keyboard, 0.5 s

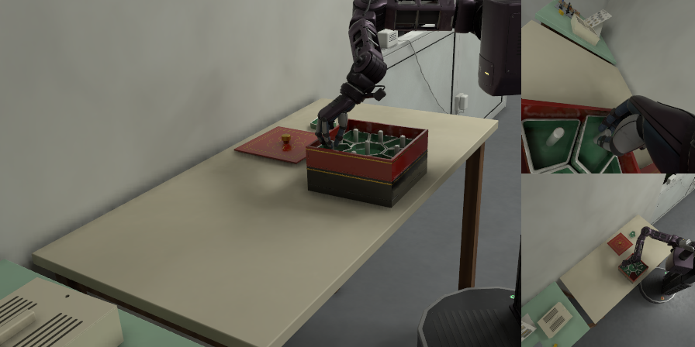R 135 551 1432, -6 100 -5, -96 -7 -25, 5, tips 11 30 104, 20 46 105, 5 49 105, -8 35 50, -18 34 45. Base. Camera 673, -3 40 92, 100 8 0

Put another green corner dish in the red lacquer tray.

> f12 s1 x5
